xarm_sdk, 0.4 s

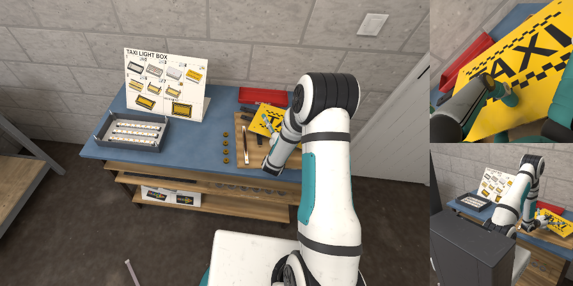R 679 -41 71, 93 -31 -20, -19 6 -98, 61, tips 0 23 115, 112 -36 129, 27 38 147, -27 38 147, -115 -38 126. Base. Head 8 53. Camera 16 197 796, 59 8 -80, 14 -99 0
arm.set_servo_cartesian([679.3, -41.3, 70.8, -101.4, 0.1, -108.5])
arm.set_gripper_position(327)
arm.move_thumb(0.0, 22.7, 114.5)
arm.move_index(111.5, -36.5, 129.2)
arm.move_middle(26.7, 37.7, 147.3)
arm.move_ring(-27.0, 37.8, 147.3)
arm.move_little(-115.3, -37.9, 126.5)
base.move(0.0, 0.0, 0.0)
head.move(8.0, 53.1)

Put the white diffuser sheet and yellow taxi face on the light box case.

arm.set_servo_cartesian([679.6, -41.3, 71.7, -101.3, 0.1, -108.5])
arm.set_gripper_position(194)
arm.move_thumb(0.0, 22.1, 109.8)
arm.move_index(111.8, -36.2, 129.8)
arm.move_middle(16.3, 21.2, 145.6)
arm.move_ring(-16.6, 21.4, 145.6)
arm.move_little(-116.0, -37.8, 126.1)
base.move(0.2, 0.3, 0.0)
head.move(7.9, 53.1)
